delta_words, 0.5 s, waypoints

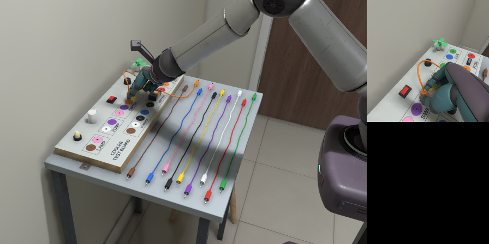R -116 658 978, -58 81 -5, 6 11 99, 1, tips 15 35 124, 17 56 125, 7 45 63, -10 43 56, -22 42 51. Base. Camera 1534, 4 61 79, 100 -7 0

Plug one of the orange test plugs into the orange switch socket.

R down 6 near 2 close 1t502513496i501487496m499500500r500500500l501499501 B500500500
